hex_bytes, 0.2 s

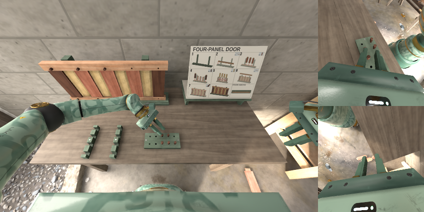R 437 358 144, 0 100 0, 19 0 98, 24. L 11 516 249, 69 59 -41, -52 0 -86, 22. Base. Head 0 51. Camera 605, 0 78 62, 100 0 0

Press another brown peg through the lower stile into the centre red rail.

800800800800800800C8378280389E80B82C7E1CCC800800800800800
